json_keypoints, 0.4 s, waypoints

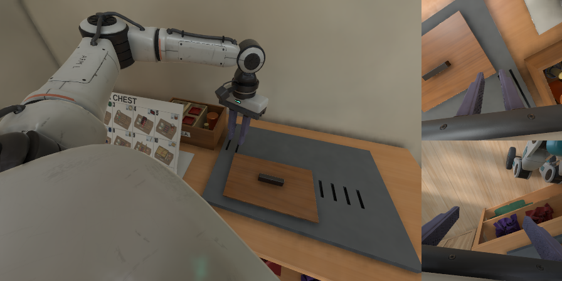R 250 -351 302, 0 0 -100, 0 100 0, 128. L 463 320 143, 0 1 -100, -16 99 1, 30. Base. Head 49 44. Camera 124 62 532, 47 54 -69, 75 -66 0
{"right": {"points": [250.3, -351.2, 421.9, 250.2, -425.2, 301.9, 250.4, -277.2, 301.9]}, "left": {"points": [463.9, 318.8, 262.5, 459.3, 344.5, 142.8, 467.4, 295.4, 142.3]}, "base": [0.0, 0.0, 0.000], "head": [0.855, 0.766]}

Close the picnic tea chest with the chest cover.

{"right": {"points": [250.2, -351.3, 421.9, 250.1, -425.3, 301.9, 250.4, -277.3, 301.9]}, "left": {"points": [469.6, 261.0, 261.4, 476.3, 285.5, 141.5, 462.2, 237.7, 141.3]}}
